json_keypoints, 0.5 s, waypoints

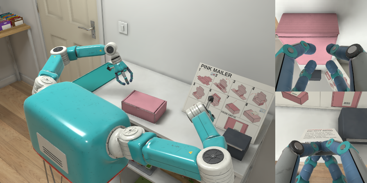R 432 -381 189, 71 8 -70, -43 -74 -52, 0, tips 0 -6 121, 7 0 121, 0 6 122, -7 0 122. L 507 166 140, 7 -50 -86, 61 71 -36, 26, tips 0 20 123, 20 0 123, 0 -20 123, -20 0 123. Base. Camera -468 -719 968, 64 53 -56, 64 -77 1
{"right": {"points": [346.3, -390.4, 273.1, 435.8, -373.5, 194.4, 427.3, -388.3, 184.1], "thumb": [0.0, -6.4, 121.0], "index": [6.8, 0.0, 121.3], "middle": [0.0, 6.3, 122.1], "ring": [-6.6, 0.0, 121.6]}, "left": {"points": [498.8, 225.9, 243.6, 521.1, 182.5, 131.6, 493.2, 149.8, 148.2], "thumb": [0.0, 19.8, 123.3], "index": [19.8, 0.0, 122.7], "middle": [0.0, -19.7, 123.4], "ring": [-20.0, 0.0, 123.1]}, "base": [0.0, 0.0, 0.000]}

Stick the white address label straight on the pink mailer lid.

{"right": {"points": [364.8, -262.0, 277.0, 445.9, -243.6, 189.9, 436.7, -258.7, 180.5], "thumb": [0.0, 1.1, 116.7], "index": [-6.4, 0.0, 113.2], "middle": [0.0, -9.9, 112.0], "ring": [7.5, 0.0, 112.5]}, "left": {"points": [499.2, 225.8, 243.5, 521.4, 182.3, 131.6, 493.7, 149.9, 148.1], "thumb": [0.0, 19.7, 123.3], "index": [19.9, 0.0, 122.7], "middle": [0.0, -19.9, 123.3], "ring": [-20.1, 0.0, 123.0]}}
